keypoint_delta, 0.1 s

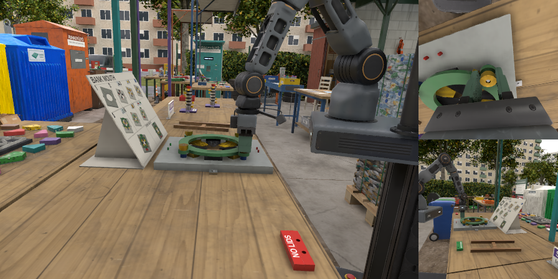R 116 235 807, -1 100 0, -11 0 -99, 29. Base. Camera 302, 1 26 97, 100 -3 0

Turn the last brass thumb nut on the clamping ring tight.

R500500500499500488501500511 B500500500
